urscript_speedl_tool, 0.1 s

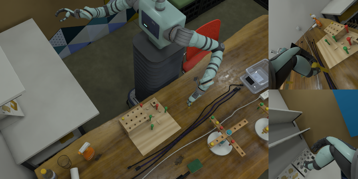R -549 1229 1284, -80 22 -55, -59 -15 80, 42, tips 13 12 104, 18 67 105, 3 67 105. L 340 1537 776, 0 100 1, 71 0 70, 14, tips 13 -25 104, 17 -52 105, 3 -51 105. Base. Camera 1809, -2 87 50, 100 3 0

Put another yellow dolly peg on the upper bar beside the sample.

speedl(in_tool([0.000, 0.000, 0.000, 0.00, 0.00, 0.00]), a=5) # right
rq_move(121) # right
set_thumb([0.000, 0.000, 0.000]) # right
set_index([0.000, 0.000, 0.000]) # right
set_middle([0.000, 0.000, 0.000]) # right
speedl(in_tool([-0.266, 0.085, -0.067, 0.04, 0.00, -0.93]), a=5) # left
rq_move(255) # left
set_thumb([0.000, 0.000, 0.000]) # left
set_index([0.000, 0.000, 0.000]) # left
set_middle([0.000, 0.000, 0.000]) # left
set_base([0.000, 0.000, 0.00])
